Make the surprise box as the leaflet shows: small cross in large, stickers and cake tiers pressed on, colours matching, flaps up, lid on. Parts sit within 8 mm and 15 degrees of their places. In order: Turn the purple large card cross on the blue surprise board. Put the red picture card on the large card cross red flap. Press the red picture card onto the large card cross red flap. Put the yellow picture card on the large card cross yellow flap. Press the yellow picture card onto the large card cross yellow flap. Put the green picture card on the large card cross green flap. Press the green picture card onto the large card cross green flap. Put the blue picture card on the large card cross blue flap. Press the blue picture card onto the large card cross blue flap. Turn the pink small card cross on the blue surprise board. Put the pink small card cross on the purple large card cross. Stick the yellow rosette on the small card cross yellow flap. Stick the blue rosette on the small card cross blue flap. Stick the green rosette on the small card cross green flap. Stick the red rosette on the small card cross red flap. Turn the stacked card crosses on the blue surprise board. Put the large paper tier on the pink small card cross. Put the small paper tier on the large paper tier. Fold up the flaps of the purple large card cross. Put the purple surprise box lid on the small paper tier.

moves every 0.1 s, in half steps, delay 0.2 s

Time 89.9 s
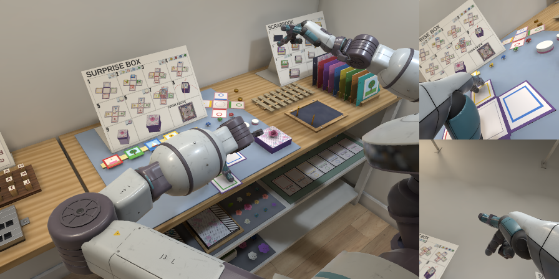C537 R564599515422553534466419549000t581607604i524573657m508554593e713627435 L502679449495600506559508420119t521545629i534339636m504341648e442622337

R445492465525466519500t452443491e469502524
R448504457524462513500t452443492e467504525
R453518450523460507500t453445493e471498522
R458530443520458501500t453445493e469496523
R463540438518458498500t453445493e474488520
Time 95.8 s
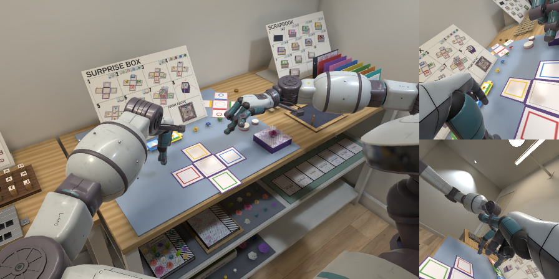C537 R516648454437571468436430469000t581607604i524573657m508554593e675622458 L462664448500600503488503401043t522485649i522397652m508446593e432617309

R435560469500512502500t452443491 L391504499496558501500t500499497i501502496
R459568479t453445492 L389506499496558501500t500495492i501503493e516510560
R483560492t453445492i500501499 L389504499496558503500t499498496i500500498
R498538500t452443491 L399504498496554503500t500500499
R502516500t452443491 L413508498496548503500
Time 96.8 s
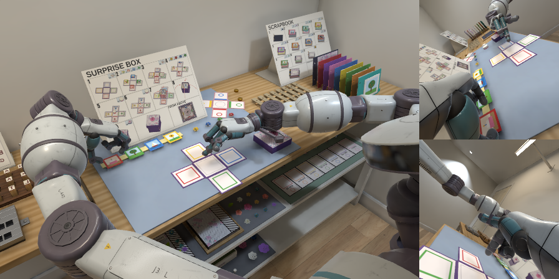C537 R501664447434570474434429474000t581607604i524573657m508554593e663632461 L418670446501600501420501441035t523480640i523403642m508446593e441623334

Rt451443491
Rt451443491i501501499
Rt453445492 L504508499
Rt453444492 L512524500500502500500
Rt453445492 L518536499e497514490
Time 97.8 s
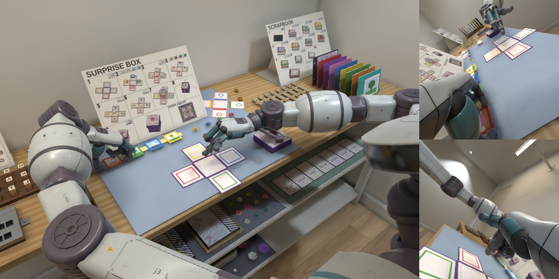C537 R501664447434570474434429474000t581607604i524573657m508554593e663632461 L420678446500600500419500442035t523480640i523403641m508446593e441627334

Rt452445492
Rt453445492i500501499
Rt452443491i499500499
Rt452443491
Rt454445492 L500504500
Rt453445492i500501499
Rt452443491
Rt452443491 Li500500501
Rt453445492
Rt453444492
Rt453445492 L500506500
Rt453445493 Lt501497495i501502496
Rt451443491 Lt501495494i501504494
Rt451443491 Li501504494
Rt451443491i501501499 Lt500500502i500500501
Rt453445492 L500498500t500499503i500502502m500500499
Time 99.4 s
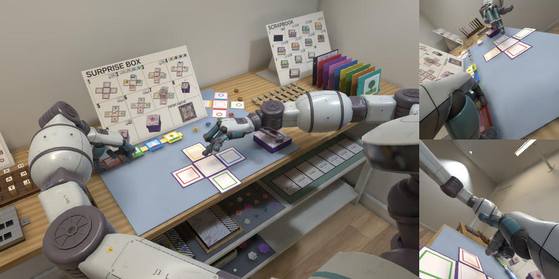C537 R501664447434570474434429474000t581607604i524573657m508554593e663632461 L420679446500600500419500442032t523478637i524405639m508446593e441627334

Rt453444492 Lm500500496
Rt453445492 Lt500497499i500503499
Rt453445493 Lm500500496
Rt453444492 Lm500500496
Rt451443491 Lm500500496
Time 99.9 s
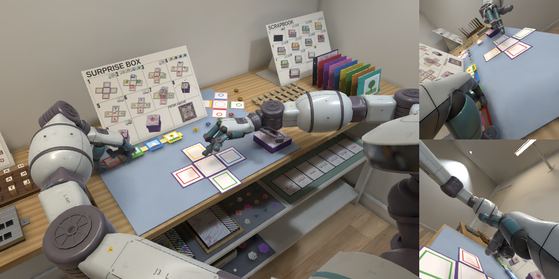C537 R501664447434570474435429474000t581607604i524573657m508554593e663632461 L420678446500600500419500442030t523477637i524407638m508446590e441627334

Rt451443491
Rt451443491
Rt452445492
Rt453445492i500501499
Rt451443491
Rt451443491
Rt453444492 L500496500
Rt453445492 L500486500
Rt451443491 L500468500i500502499m500500499
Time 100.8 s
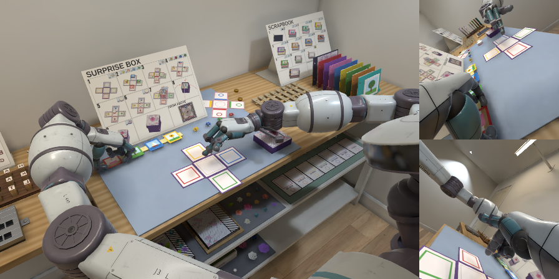C537 R501664447434570474434429474000t581607604i524573657m508554593e663632461 L420678446500600500419500442029t523476636i524408637m508446585e441627334

Rt453445493 L502450500500498500500
Rt453444492 L528448498498482498500
Rt453445493 L562456495495462497500e469486426
Rt451443491 L589474490495446493500e462492400
Rt451443491 L601486486497436490500
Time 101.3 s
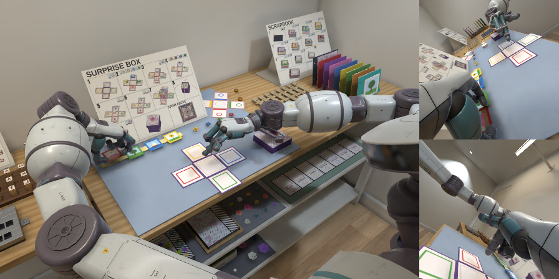C537 R501664447434570474435429474000t581607604i524573657m508554593e663632461 L423669446501600498423499436027t523475636i524409637m509446584e440624332

Rt452445492 L607498487496434488500
Rt452444492 L607500487498434488500
Rt453444492 L603500488500438488500e483478438
Rt453445493 L597498486502440488500e487476449
Rt452444492 L595498489503442490500i500502499e493478463
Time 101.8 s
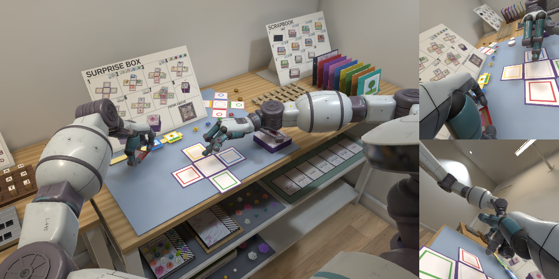C537 R501664447434570474435429474000t581607604i524573657m508554593e663632461 L449667443509600496468499405027t523475636i524409637m509446584e433622310

Rt451443491 L593500487503442490500t500498499e497490478
Rt451443491 L593500487503444490500m500500499e499512490
Rt451443491 L593502487503442490500t501498499e501522504
Rt452445492 L591500489503442492500
Rt452445492 L581504491505450493500m500500501
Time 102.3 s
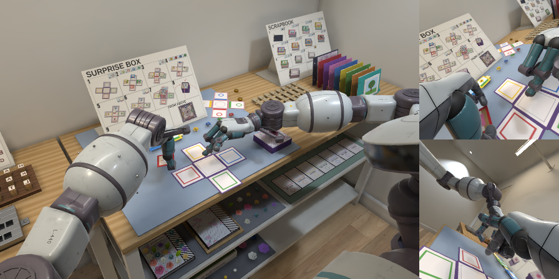C537 R501664446434570474435429474000t581607604i524573657m508554593e663632461 L473667440518598504518501402027t523475635i524409636m509446583e431618302

Rt451443491 L569518490503458494500
Rt451443491 L546534496501472496500t500498499i500502499m500499500
Rt452444492 L524542499500486498500t500497499i500503499m500499498e504518518
Rt452445492 L508536499
Rt453445493 Lt500496499i501504499m500500497
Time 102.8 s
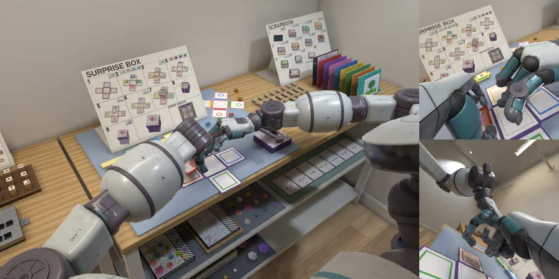C537 R501664447434570474435429474000t581607604i524573657m508554593e663632461 L490670439519597514552502415027t524475635i524409636m508445584e432623308

Rt451443491 L500500500500500500500
Rt452445493 L500498500m500500497
Rt451443491
R491506495t455446491 L496506499
R476514485t459448486i500500499 L485516496500496500500t500494497i500505497
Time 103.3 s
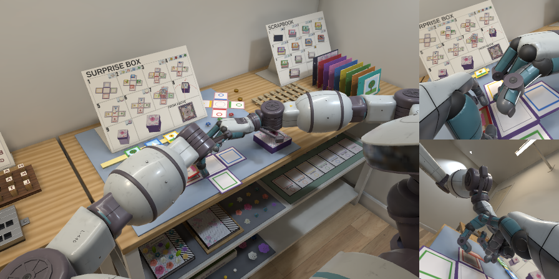C537 R501664447434570474434429474000t579606606i524573657m508554593e663632461 L490674439520597514553502415027t524475635i525409636m509445580e432625309

R462524473t460448486 L481526493
R453530468t456446491i499500499 L485528496i501506498
R455532468t453444491 L494522497t500495498i501505499
R462532473t453443491 L500512500m500500501
R471528480t452443491 Lt500496499m500500502
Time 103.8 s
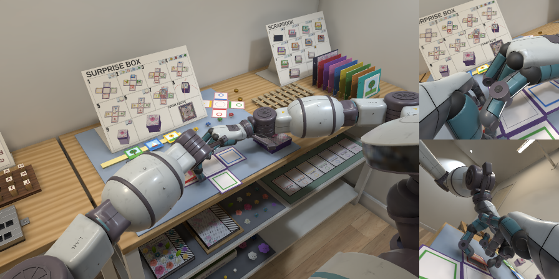C537 R493669441434571473434429474000t581607604i524573657m508554593e657635462 L487678438520597514554501416027t524474634i525409635m509445579e432627307

R480528489502502500500t444432483i500501499 Li500504499
R487528494t445433484 Lm500500503
Rt443432482 Lt502497499
R490520503t445434479i499501499 Lm500501502
Rt447435477i499500499 L508496501t502496500i501506499
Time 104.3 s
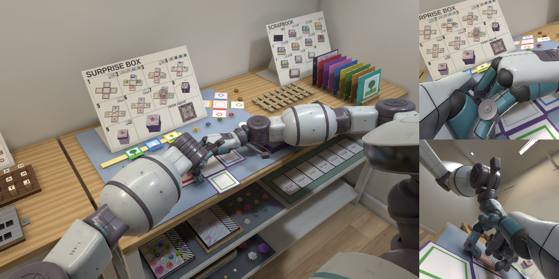C537 R489673437433569472437427473000t578605608i524573657m508554593e652641462 L487680438522596515553501415026t522473633i524409635m509445582e432628305

Rt451437478i498498499
Rt451437478i499496499
Rt452438478i499495499 Lm500499499
R487522510t453438477 Lt502497499m500499500
R491510509t452438479i498498499
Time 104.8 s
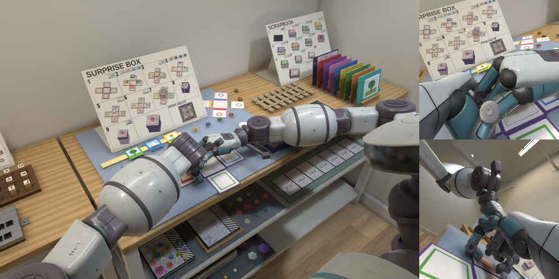C537 R489673437433568471437427473000t575604611i524572657m508554593e652642462 L486680438522596515553501415025t522473633i525408636m509446583e432628305

R497494510t452437479i498499499 Lm500500501
R510482517t449436478i497499499 L510496501499496506500
R522476527t451437477i497497499
R535472535t453438476i497496499
R541468537t455439478
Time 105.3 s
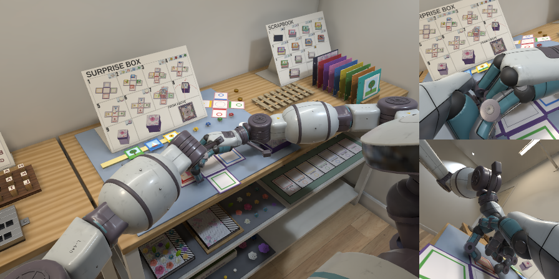C537 R491671438433569473436428472000t574604612i524573657m508554593e653639462 L487679438522597514554500416026t524473634i525409636m508445583e432628306

R540474529t459443482
R536480523t464448486 Li500504498
R522490513t465449487 Lt500497499i500503499
R509496507t462448488i497495499 Lm500501501
Rt458446492 Lt500498499m500501502
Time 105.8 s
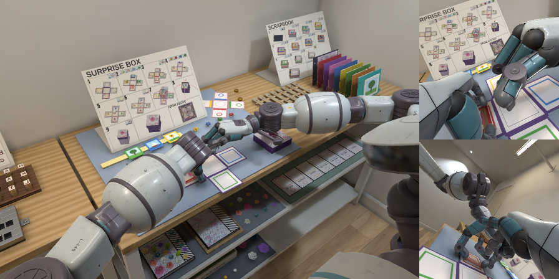C537 R500665446434571474435429474000t578606607i524573657m508554593e662632461 L488679438519597515554502416026t524474634i525410636m508445583e432628306

Rt457445493i497497499 Lm500501503
Rt458446495i497498499 Li500502499m500500503
Rt458446495 Lm500500503
Rt457446494
Rt455444493i498499499
Rt455444493
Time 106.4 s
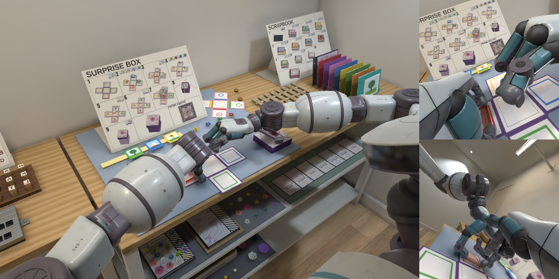C537 R501664446434571474434429474000t581608604i524573657m508554593e663632461 L488679438519597515555502416026t524474633i525409635m508446587e432628307

Rt456445494i498500499
Rt456446494
Rt455445493i498501499
Rt454444492
Rt454443492i499501499
Rt455445493 Li500503499
Rt453443492 Lt500497499m500500499
Rt454445493
Rt453443492 Lm500500498
Rt452443492 Li501504499
Rt454444492
Rt454444493
Rt459451499i500500499
Rt475469509i500499499
Rt489484512i500498499
Rt498495509i500498499
Rt504502496i500499499
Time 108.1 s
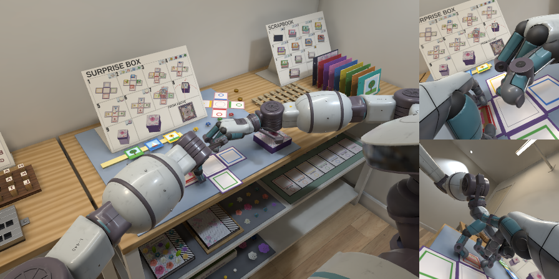C537 R500664446434571474434429474000t581607604i524572657m508554593e663632461 L487679438519597515555502416026t524474633i525409635m508446586e432628307

Rt514496496
Rt522490495i499504501
Rt519490497i499504501
Rt517489498
Rt514488499
